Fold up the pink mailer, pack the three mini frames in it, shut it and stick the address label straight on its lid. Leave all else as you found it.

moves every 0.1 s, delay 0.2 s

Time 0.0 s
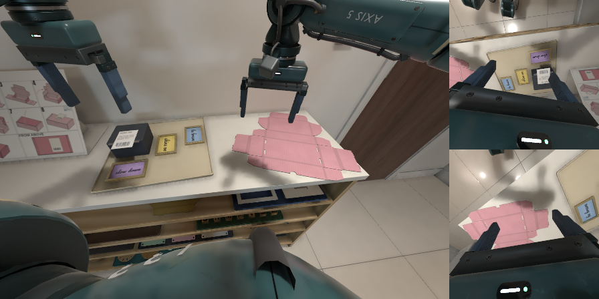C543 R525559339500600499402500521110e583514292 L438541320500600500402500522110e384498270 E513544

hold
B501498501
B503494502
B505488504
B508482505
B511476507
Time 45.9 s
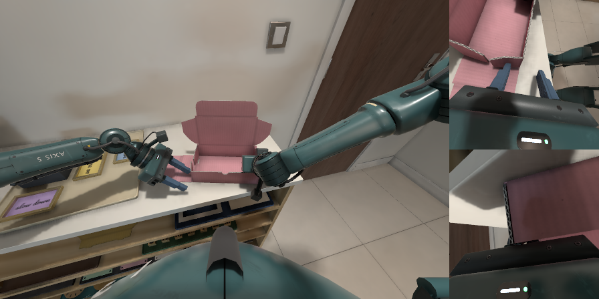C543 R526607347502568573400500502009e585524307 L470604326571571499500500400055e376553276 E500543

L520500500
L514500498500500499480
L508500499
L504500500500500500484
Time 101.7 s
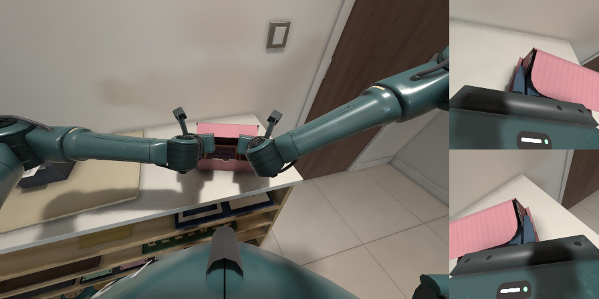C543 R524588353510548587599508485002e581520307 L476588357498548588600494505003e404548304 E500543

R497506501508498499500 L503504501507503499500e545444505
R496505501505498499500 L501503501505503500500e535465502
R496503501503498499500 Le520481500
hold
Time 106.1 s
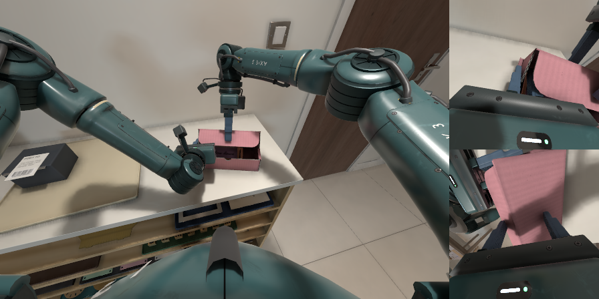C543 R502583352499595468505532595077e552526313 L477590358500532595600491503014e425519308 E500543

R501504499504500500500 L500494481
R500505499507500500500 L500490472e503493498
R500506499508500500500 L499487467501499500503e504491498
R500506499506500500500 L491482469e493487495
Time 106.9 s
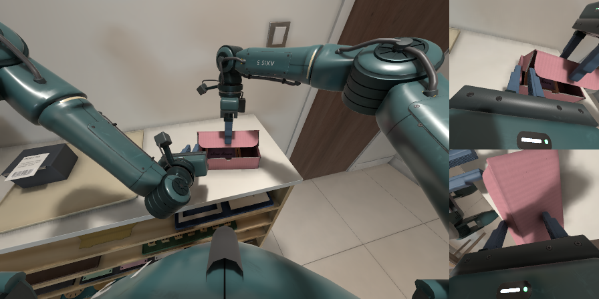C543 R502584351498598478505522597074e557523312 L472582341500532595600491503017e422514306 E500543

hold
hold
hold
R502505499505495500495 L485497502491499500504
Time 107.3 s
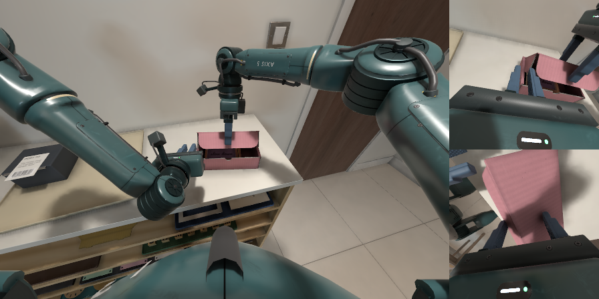C543 R502585351499598479505521598074e557523312 L471582340500532595600491503017e420513305 E500543

R503508499511491499488 L468493502483497500500e442488468
R503509499514493499500 L453490498478492499500e424499456
R500509500514497500491 L446492493476488498500e425513451
R500508502512499501500 L440494487475485496500e432522446
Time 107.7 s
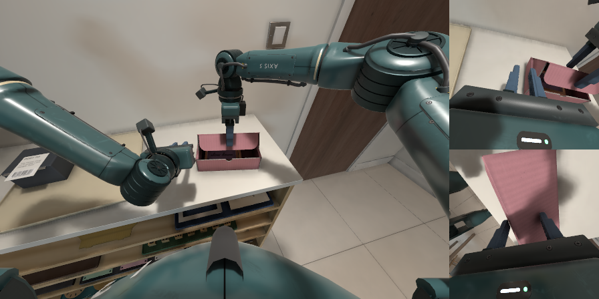C543 R502586351501599489498511599062e560522312 L462580340497546589599492508021e409510299 E500543

R500508501510500500497e507491496 L436497482476483494500e443524444
R500508501510501500500 L434499478477483491503e450532439
R500509500510500500503 L436500475478485488500
R501510499509500500500 L438501473478488485500
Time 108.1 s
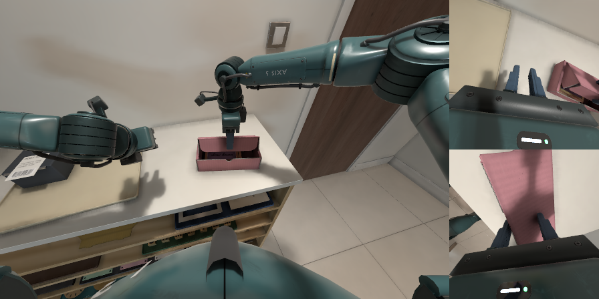C543 R502589352500600507496493600053e565518310 L438578333486574565594490532022e380518276 E500543

R501510497507500501514 L441501472480491481500
R501509494502500501500 L442502472484493477500
R501506492497500500518 L443502471487494475500
R501505490493501499500 L444502472491495474500
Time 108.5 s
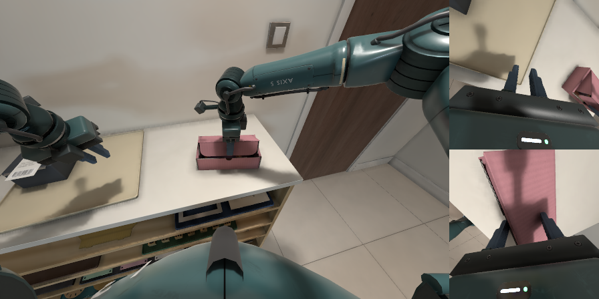C543 R503592350499598519496481598070e567515309 L414578322500592540584478549024e366535248 E500543

R500506490491501499506 L444502474496495473500e509544457
R500508491492500500500 L444502477501493474500e512540466
R500509494495500500500 L443501480505492475503e513535474
R501509496497500500500 L441499485511490477500e514530479
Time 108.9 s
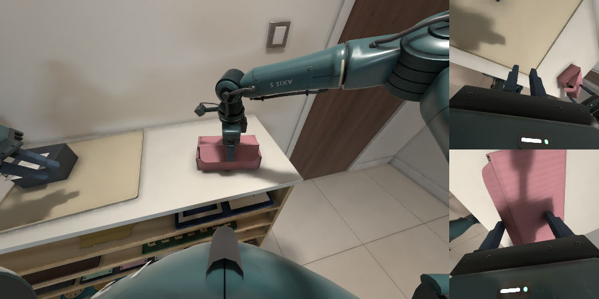C543 R503593347500599511497489599086e567516309 L391578311535588534567452556024e366556225 E500543

R501509497 L439498489516487480500e514528485
R500509498 L440498494520484484500e513526489
R500508499 L443498497522483487500e512525494
R500507499 L450497500521484491500e511522498
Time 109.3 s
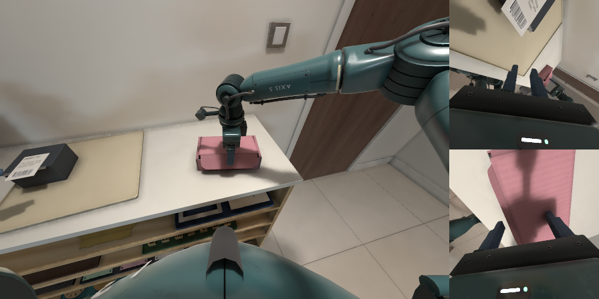C543 R503596346500600508497492600086e568518310 L367577305553564556538423552027e372570216 E500543

L459497501517486495500e509517501
R500506499 L476499501510491498500
R500504499 L491501501
R500496499
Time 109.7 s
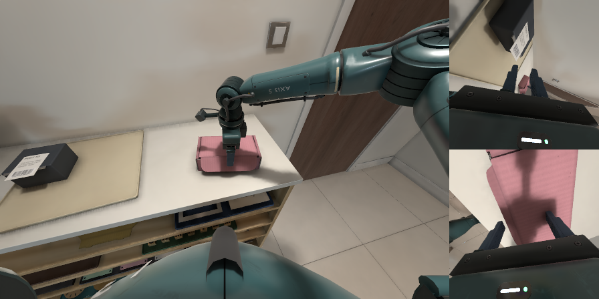C543 R503597346500600509497491600086e567518310 L347576305544538581518408534027e377579215 E500543

R500487500498500500487
R500480502499500500500
R500479503500500500478
R500477505501500500500
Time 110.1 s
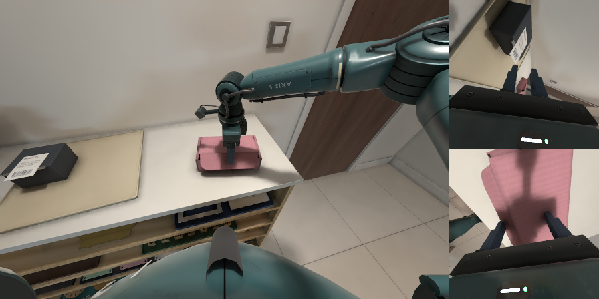C543 R503594346500600508497492600077e568517310 L347576305543537582518407533027e377580215 E500543

R500476506502500500500
R500476506
R500480504501500500500e498489496
R500489503
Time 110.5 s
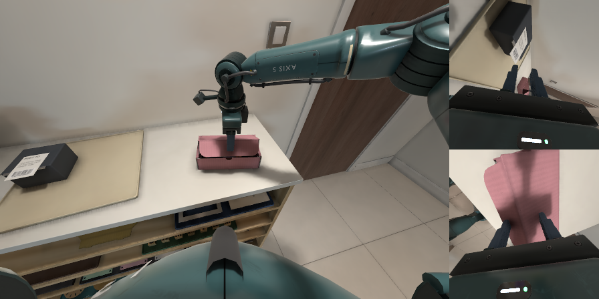C543 R503584348500600510497490599060e568514308 L347576305543538582518407533027e377580215 E500543

R500496501
hold
hold
R500502501495500500515
R501505502489500500529
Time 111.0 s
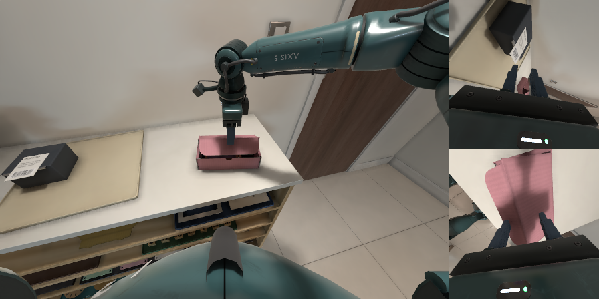C543 R503580349500599510497490599060e567511307 L347576305543538582518407533027e377580215 E500543

R501507503485500499500
R501507503484500499522
R501509502485500500500
R501511502487500500500
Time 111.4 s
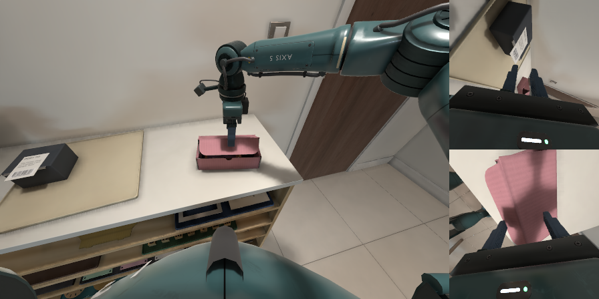C543 R503582349500600497497503600081e564515309 L347576305543538582518407533027e377580215 E500543

R501514502492500500500
R500515501497500500492
R500513500502500500500
R500509501506500500492
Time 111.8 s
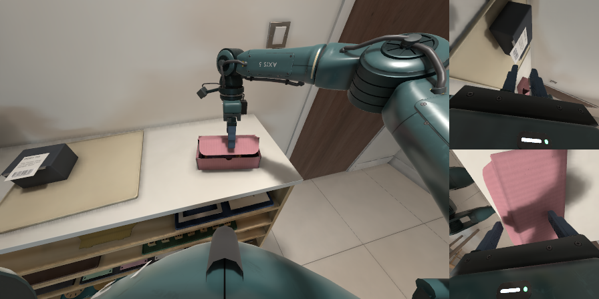C543 R503586350501598479497521598094e559523312 L347576305543538582518407533027e377580215 E500543

R500507502509500500500
R500506502509500500492
R500504504508500500500
R500504503507500500492
